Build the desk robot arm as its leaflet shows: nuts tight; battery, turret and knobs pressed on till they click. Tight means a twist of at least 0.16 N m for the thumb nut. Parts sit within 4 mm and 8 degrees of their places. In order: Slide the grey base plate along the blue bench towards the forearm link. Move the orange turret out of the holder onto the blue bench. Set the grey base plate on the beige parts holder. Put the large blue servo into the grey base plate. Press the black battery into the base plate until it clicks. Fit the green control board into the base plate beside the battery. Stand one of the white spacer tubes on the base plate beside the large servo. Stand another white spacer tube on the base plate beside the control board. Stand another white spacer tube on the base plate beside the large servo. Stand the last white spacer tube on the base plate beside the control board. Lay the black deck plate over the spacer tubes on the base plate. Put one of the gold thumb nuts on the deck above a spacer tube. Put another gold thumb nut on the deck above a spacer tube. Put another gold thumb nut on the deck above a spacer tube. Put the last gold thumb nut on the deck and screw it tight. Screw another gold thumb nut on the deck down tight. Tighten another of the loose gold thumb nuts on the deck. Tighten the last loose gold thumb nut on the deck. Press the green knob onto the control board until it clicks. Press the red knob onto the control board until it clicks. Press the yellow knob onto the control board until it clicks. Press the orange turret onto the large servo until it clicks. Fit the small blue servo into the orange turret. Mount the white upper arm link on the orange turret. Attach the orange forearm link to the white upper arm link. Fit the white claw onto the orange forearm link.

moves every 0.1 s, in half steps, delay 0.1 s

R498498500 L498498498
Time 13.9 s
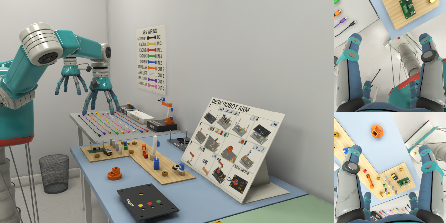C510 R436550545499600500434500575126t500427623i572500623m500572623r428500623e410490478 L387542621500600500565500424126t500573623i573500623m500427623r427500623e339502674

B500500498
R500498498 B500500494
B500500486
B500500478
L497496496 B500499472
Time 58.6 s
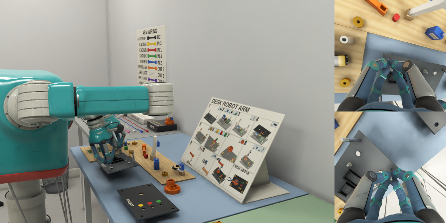C510 R446592514525597500412523459000t500493622i509500623m500505621r496500622e491530473 L449592562539592498592461491000t500506623i506500623m500493622r493500622e403554629

R497510501i465498467m500468470 L498510499
Ri465498467
R497496501i465498467
Ri465499467
Rt501522483i465499467
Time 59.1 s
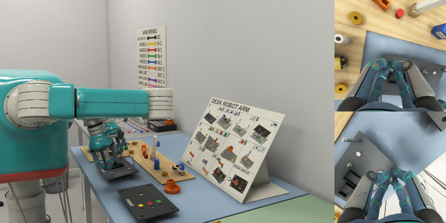C510 R446596514525597499412522459000t500494622i509500623m500506622r496500622e491533473 L449596562539592498592461491000t500506623i506500623m500493622r493500622e401556629

R497500501 L498498499
R497504501 L498502499
R497504501 L498504499
R497504501 L498504499i466501467m500533470r533501469
R497504501 L496506498
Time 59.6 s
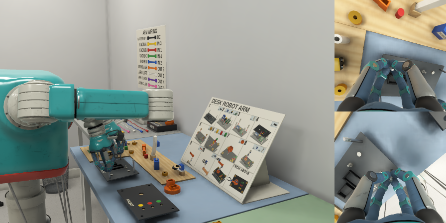C510 R446597514525597499412522459000t500493622i509500623m500506622r496500622e491534473 L450597562539592498592461491000t500507623i506500623m500493622r493500622e401557629

R497504501 L496506498i466501468r533501470
R498506499 L496506498i466501468m500533471r533501470
R498506499 L496506498i466501468r533501470
R498494499 L498494499i466501468r533501470
L498494499t500472478i467501468m500531473r533501470
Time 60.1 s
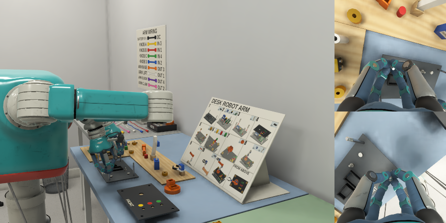C510 R446598514525597500412523459000t500493622i509500623m500506621r496500622e491535473 L449599562539592498592461491000t500508624i506500622m500495622r494500622e400558629

Rt501522483i465499466 Li467502468r533502470
Li467502468r533502470
Li467502468r533502470
Li467502468r533502470
R499494502 L500494500i467502468r533502470
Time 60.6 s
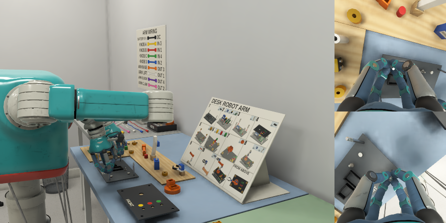C510 R446598514525597500412522459000t500493622i509500623m500506621r496500622e491535473 L450599562539592498592461491000t500508624i506500622m500494622r494500622e401558629

R505492503 L505494503t500471477i467502468r533502470
R511492506t501522483 L511492506i467502468r533502470
R516494508t501522483i464500465 L517494507i467502468r533502470
R518496509t501522483 L519496508i467502468r533503470
R518496509t501522483 L517496507i467503468r533503470
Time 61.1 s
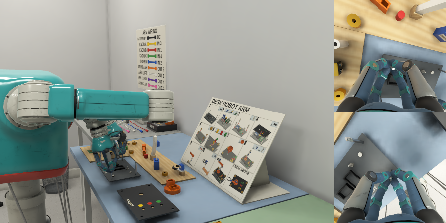C510 R448598515525597499412522459000t500493622i509500623m500506621r496500622e491534472 L452598563539592498592461491000t500508624i506500622m500494622r494500622e401557629

R514498508t501522484i465500466 L512496507i467503468r533503470
R507500504t501522484 L507498504i467503468r533503470
R502500501t501522483i464500465 L504500500i467503469m500531474r533503470
R500498500t502522483 Li467503469r533503470
Rt502522483 Li467503469r533503470
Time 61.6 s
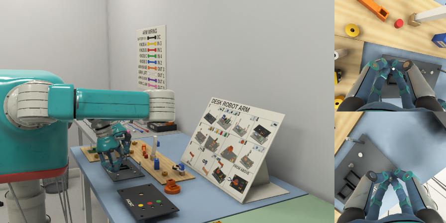C510 R451598517525597500412522459000t500493622i509500623m500506621r496500622e492534470 L455599565539592498592461491000t500508624i506500622m500494622r494500622e401557629

Rt502522483 Li467503468r533503470
Rt502522483 Lt500471476i467503468r533503470
Rt502522483 L498496499i467503468m500530474r533503470
Rt502521483 Li467503468r533503470
Rt502521484i464501465 Li467503468r533503470
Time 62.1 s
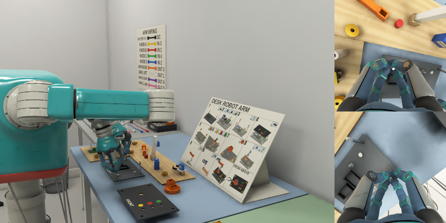C510 R451598517525597499412522459000t500493622i509500623m500506621r496500622e492534470 L455599565539592498592461491000t500508624i506500622m500494622r494500622e401557629

Rt502521484i464501465 Li467503469m500530475r533503470
R500502500t501515491i474501480m500477483r523500482 L500498500500500500500t500479486i476502481m500521485r524502482
R502504501t500504498i493500496m500494497r506500497 L500500500t500495498i494501497m500505498r506501497
Rt500499500i501500500m500501500r499500500 L500502500t500501500i501500500m500499500r499500500
R503504499t500497499i502500499m500503500r496500500 Lt500503500i502500500m500497500r497500500
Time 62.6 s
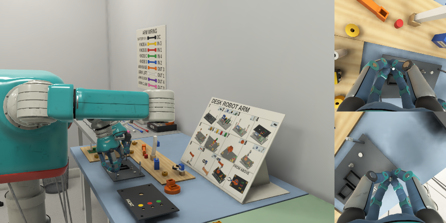C510 R451598517525597500412522459000t500493622i509500623m500506621r496500622e492534470 L455599565538592498592462491001t500508624i507500623m500494622r493500623e401557629

Rt500496499i502500499m500505500r495500500 L500500500t500503499i503500499m500496499r497500499
R501500498t500494500i504500500m500506500r492500500 Lt500505499i505500499m500495499r495500499
R500492500t500486501i513500500m500516500r483500501 L498492499t500512499i515500500m500485500r486500500
R498478499i511500500m500515501 L498476499t500512500m500486501r487500501
R498462499t500495501i505500500m500507501r492500501 L498460499500502500500t500503499i505500501m500494501r495500501
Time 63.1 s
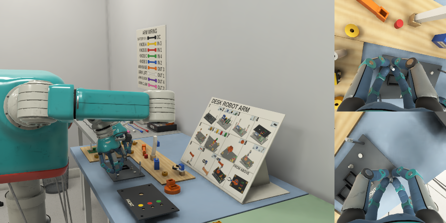C510 R452599517525597499412522459015t500485622i515500623m500514622r487500622e492534470 L455599565538592498592462491014t500515624i513500622m500487622r487500622e401557629

R498448499499498502500t500492500i509500500m500509501r490500500 L498448499502506501500t500507500i508500501m500492501r492500501
R504446502498494504500t500492500i509500500m500507500r491500500 L494444506504510505500t500510500i511500501m500489501r489500501
R519458515496488507500t500492500m500507500 L481452524508518511500i511500500r489500500
R539476528497482510500 L465464540510526515500m500493500r493500500
R561488544498476512500 L456472553510530515500
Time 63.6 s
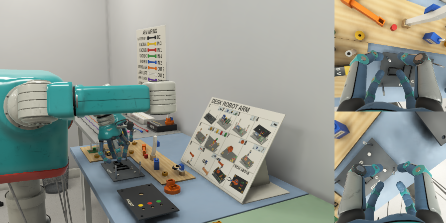C510 R454588518522597499413519454043t500471623i528500623m500528623r471500623e493527468 L454587567535594498592465482045t500529624i528500624m500471623r471500623e402548632

R575496551497474514500 L453474559509530516500
R581498557497472514500 L449478561508530518500
R581498557497472514500 L451478562508532518500
R575498551498474512500 L449478561508532518500
R567498545501476512500 L450478559507532517500
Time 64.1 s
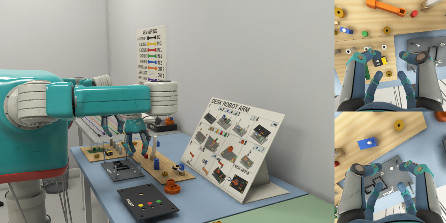C510 R473587533509600499425506434047t500470623i530500623m500530623r470500623e494527465 L441581583520598499587482453049t500531623i532500623m500469623r469500623e388538642

R554498538502480508500 L450478559505532516500
R541498529502484505500 L453478559505530516500
R528498520500490504500 L459480551503526515500
R518496512501494503500 L467484541502522513500
L476488528501516507500
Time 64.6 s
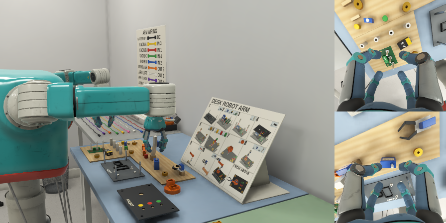C510 R487587542500600500437500423047t500470623i530500623m500530623r470500623e492529470 L428576599505600500572497430049t500531623i532500623m500469623r469500623e371529647

L484492517500510504500
R498498499 L492494507
hold
hold
hold
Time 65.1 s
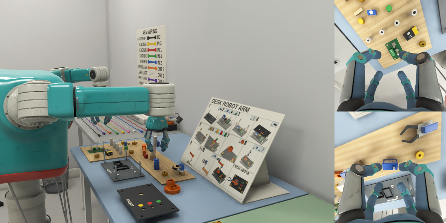C510 R488587543500600501438501422047t500470623i530500623m500530623r470500623e492529470 L424574603500600500566500425049t500531623i532500623m500469623r469500623e367526648

L498498499502514501500
R498500499 L500498500502528501500
R496514500 L500498500500534500500
R493532501500498500500 L498498499500534500500
R493546501 L498496499500534500500
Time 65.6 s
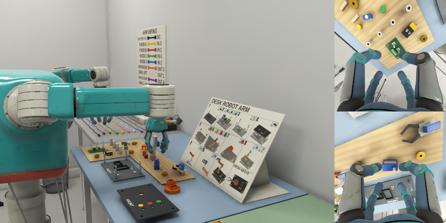C510 R487590543500600500438500422047t500470623i530500623m500530623r470500623e492530470 L424574603500600501549500413049t500531623i532500623m500469623r469500623e367527647

R496550500t500504500i497500500m500497500r504500500 L498496499500536500500
R498540499i496500500m500496500 L498498499500534500500e497496501
R498526499t500504500r504500500 L498498499500534500500
R498510499t500504500i496500500m500496500r504500500 L498496499500534500500
Rt500504500i496500500m500496500r504500500 L498498499500534500500
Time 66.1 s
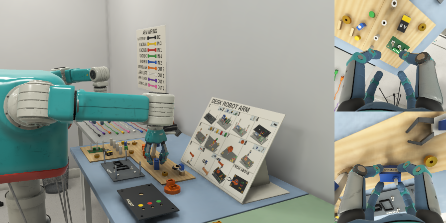C510 R487600543500600500438500421039t500474623i527500623m500527623r473500623e491536471 L424574603500600501518501402049t500531623i532500623m500469623r469500623e367526647

R500496500t500504500i496500500m500496500r504500500 L498498499500534500500
Rt500504500i496500500m500496500r504500500 L498496499500534500500
Rt500504500i496500500m500496500r504500500 L498496499502534501500
Rt500502500i496500500m500496500r499500500 L498498499502532501500
R498498499i499500500m500499500r502500500 L498498499500520500500
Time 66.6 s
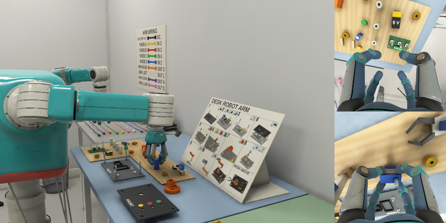C510 R487600543500600501438501421030t500479623i523500623m500522623r477500623e491536471 L424574603500600501486501401049t500531623i532500623m500469623r469500623e367527647

Rt500510496i487500494m500486494r515500494
Rt500518490i475500486m500474485r528500485
Rt500524486i468500479m500467478r533500478
R498494499t500522486m500469479
R498482499500498500500t500521487m500470480
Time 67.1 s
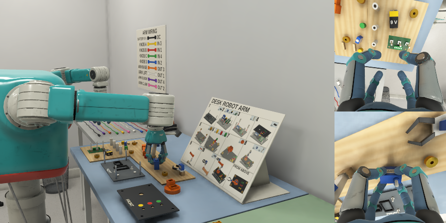C510 R487600543500600501438500421024t500481622i520500622m500519622r480500622e491536471 L424574603500600501480501402049t500531623i532500623m500469623r469500623e367527647

R498466499500496500500
R493450501500492500500
R482442504500490500500
R456452510500488500500
R430472517500486500500
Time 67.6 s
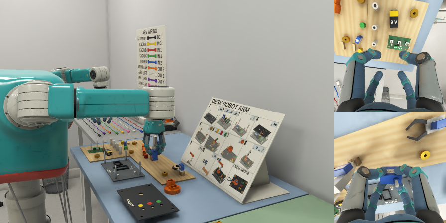C510 R484590544500600501443501418024t500482622i520500622m500519622r480500622e492531471 L424574603500600501481501402049t500531623i532500623m500469623r469500623e367527647

R412488521500484500500
R405494522500486500500
R405498522500486500500
R409498522500486500500
R420504518500488500500
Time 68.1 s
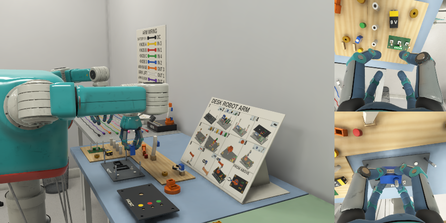C510 R460588549500600501455501411024t500482622i520500622m500519622r480500622e488530480 L424574603500600501481501402049t500531623i532500623m500469623r469500623e367527648

R433510514500490500500
R459522510500490500500
R482532504500492500500
R496532500
R498522499500498500500
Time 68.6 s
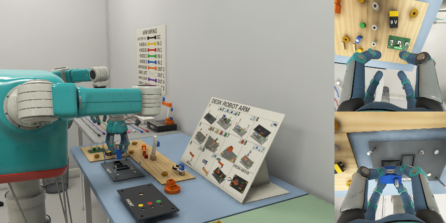C510 R448594552500600500463500407024t500482622i520500622m500519622r480500622e483532488 L424574603500600501481501402049t500531623i532500623m500469623r469500623e367527647

R498508499
hold
hold
R498498499
R498502499501500503500
R498504499
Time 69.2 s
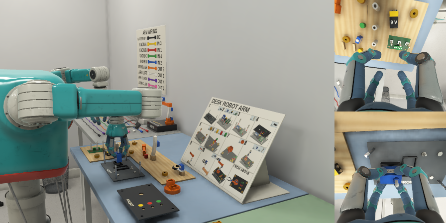C510 R448596552500600500464500407024t500482622i520500622m500519622r480500622e483534489 L424574603500600501481501402049t500531623i532500623m500469623r469500623e367527647

R500504500
R499504502
R497506501
R498506499
R500508500
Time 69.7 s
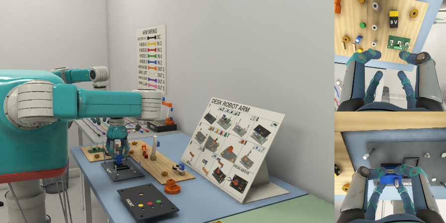C510 R448598552499600501464500407024t500482622i520500622m500519622r480500622e482536488 L424574603500600501481501402049t500531623i532500623m500469623r469500623e367527647

R500510500
R498506499
R498502499
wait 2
Rt500511495i484500492m500483492r517500492
Rt500501500i499500500m500499500r501500500
Rt500499500i501500500m500501500r499500500
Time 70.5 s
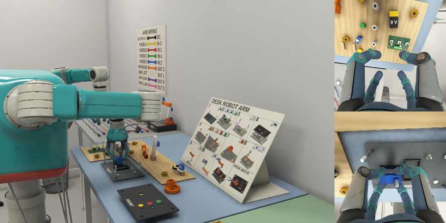C510 R448600552499600501464500407026t500481622i520500622m500520622r479500623e482537488 L424574603500600501481501402049t500531623i532500623m500469623r469500623e367527647

Rt500498500i503500500m500503500r497500500
R498500499499500502500t500497500i503500500m500503500r497500500
Rt500497500i503500500m500503500r497500500
Ri503500500m500503500r497500500
Rm500502500r499500500
Rt500498500m500502500r499500500
Rt500497500r499500500
Ri501500500m500502500
Ri501500501
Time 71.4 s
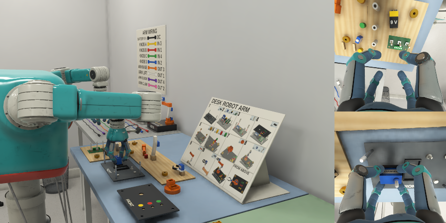C510 R448601552498600500464499407038t500474623i526500622m500526623r474500623e482537488 L424574603500600501481501402049t500531623i532500623m500469623r469500623e367527648

Rr499500501
Rt500499501i501500501
R500488500r499500500
R500472500
R498458499500502500500
R498448499500504500500
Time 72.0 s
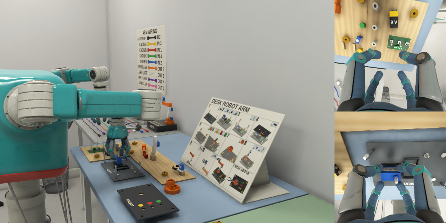C510 R448597553498600500464500407041t500473623i527500623m500527623r473500623e483536488 L424574603500600501481501402049t500531623i532500623m500469623r469500623e367527648

R503454486500508500500 L501502494
R514470462500514500500 L506510485
R523488435500518500500 L512522473
R531498417500520500500 L520536458
R533504409498522499500 L522542450
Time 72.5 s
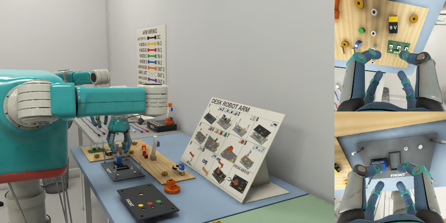C510 R452589542498600501453500412041t500473623i527500623m500527623r473500623e487531481 L426578599500600501481501402049t500531623i532500623m500469623r469500623e371530647

R535506405498524499500 L522542450
R534504403500524500500 L519538456
R534504403500524500500 L515532463
R535502405498522499500 L511522472
R535502405498522499500 L507514483
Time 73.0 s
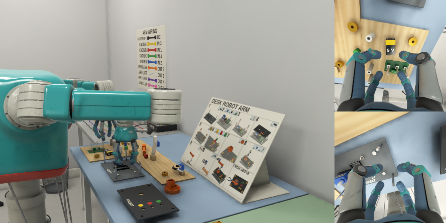C510 R462591517499600501435500424041t500473623i527500623m500527623r473500623e496531455 L432589587500600501481501402049t500531623i532500623m500469623r469500623e384540643

R535504405498524499500 L503506490
R536504403500524500500e489484390
R536504403500524500500 L499498497
R534504403498522499500
R533504409498522499500
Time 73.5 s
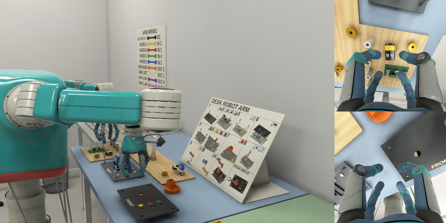C510 R472593491500600501419500441041t500473623i527500623m500527623r473500623e494528424 L433590586500600501481501402049t500531623i532500623m500469623r469500623e387542641

R532502415500522500500
R526500426500518500500
R522500437500514500500
R516500454500510500500
R510500469500508500500
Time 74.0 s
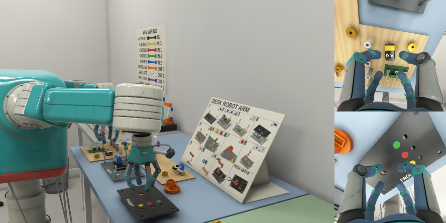C510 R480594470500600501411500455041t500473623i527500623m500527623r473500623e484523401 L433590586500600501481501402049t500531623i532500623m500469623r469500623e387542641

R505500482
R502498492498502499500
hold
hold
hold
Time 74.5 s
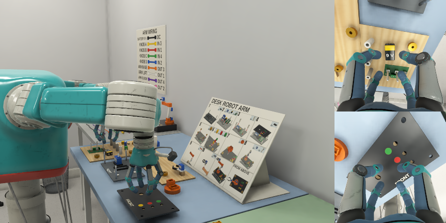C510 R481594467500600501409500458041t500473623i527500623m500527623r473500623e481522397 L433590586500600501481501402049t500531623i532500623m500469623r469500623e387542641

Rt500498500i504500501m500502501r496500501
Rt500487503i516500503m500513504r484500503
Rt500472504i539500501m500529504r456500500
Rt500464501i558500489m500539500r446500493
Rt500468497i548500487m500534497r451500486
Rr469500484
Rt500490497i514500491r484500489
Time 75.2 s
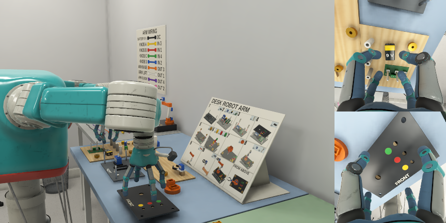C510 R481594467500600501409500458112t500437626i579500620m500563626r421500621e481522397 L433590586500600501481501402049t500531623i532500623m500469623r469500623e387542641

Ri509500493r491500493
Ri507500494
L500508500
L499524502500498500500
L499540502500496500500
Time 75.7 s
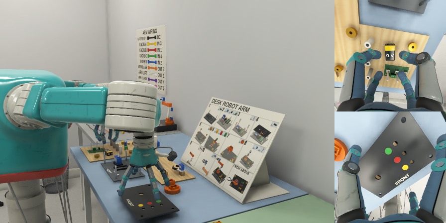C510 R481594467500600501409500458126t500427623i595500609m500572624r404500609e481522397 L433591586500600501481501402049t500531623i532500623m500469623r469500623e387543641

L499550502
L500548500500498500500t500494500i495500500m500505500r505500500
Ri500500501 L500534500
L498518499t500494500i495500500m500505500r505500500
Ri500500501 Lt500494500i495500500m500505500r505500500
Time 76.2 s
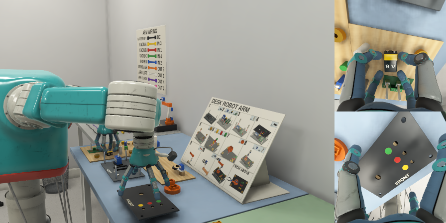C510 R481594467500600501409500458126t500427623i596500608m500572624r404500609e481522397 L433603586500600501483501401043t500527624i529500623m500471623r472500623e385549640

Lt500499500i495500500m500505500r505500500
L500498500t500495498i494500498m500506498r506500498
Ri501500499 Lt500486493i480500491m500519491r519500491
Lt500477488i469500483m500530483r531500482
Lt500475486i467500480m500533480r533500480
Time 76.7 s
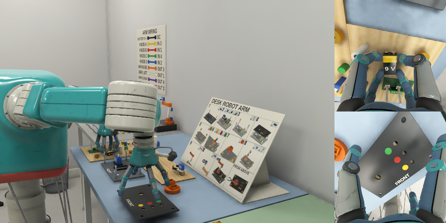C510 R481594467500600501409500458126t500427623i595500610m500572624r404500609e481522397 L433604586500600501483501401034t500523623i525500623m500476622r476500623e385550640

Lm500531481
Lt500477487
L498488499500496500500
L498472499500490500500
L504464488501480498500
L513466468501470498500
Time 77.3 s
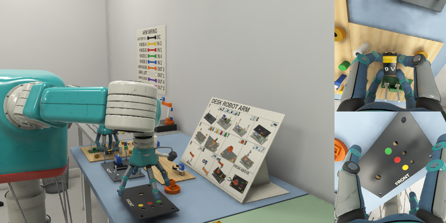C510 R481594467500600501409500458126t500427623i595500610m500572624r404500609e481522397 L433602586500600501486501401033t500522622i524500622m500476622r476500622e385548641

L521472452500464500500
L526476443500462500500
L525478441500462500500
L523480440500462500500e561498462
L526480439498462499500e563476463
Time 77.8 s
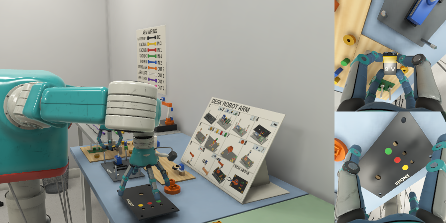C510 R481594467500600500409500458126t500427623i595500610m500572624r404500609e481522397 L438595574500600501519501402033t500522622i524500622m500476622r477500622e399550633

L526480439499462497500e559478461
L525480441501460498500e555484457
L524480442500460500500e552474458
L526480439498462499500e550476454
L528482435498462499500
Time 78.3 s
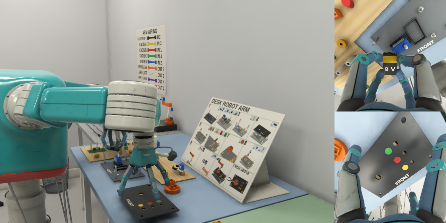C510 R481594467500600501409501458126t500427623i595500610m500572624r404500609e481522397 L445590558500600501553501415033t500522622i524500622m500476622r477500622e415544622

L526486439500462500500
L521494448500462500500
L515506460499462497500
L510520473499462497500
L506534485500462500500
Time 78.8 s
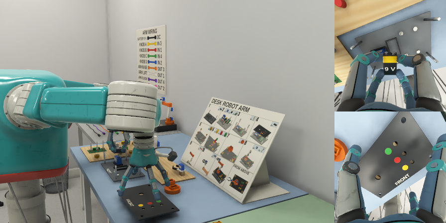C510 R481594467500600501409500458126t500427623i595500610m500572624r404500609e481522397 L452589543500600501580500439033t500522622i524500622m500476622r477500622e425544609

L503544495500464500500
L498544499500472500500
L497534501501486498500
L498518499501494498500
hold
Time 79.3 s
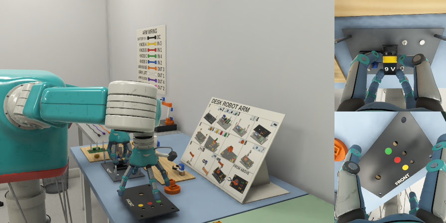C510 R481594467500600501409500458126t500427623i595500610m500572624r404500609e481522397 L453600541500600501593500464033t500522622i524500622m500476622r477500622e424551607

hold
hold
L499500502
L499502502500502500500
L500504500501502498500
L500504500
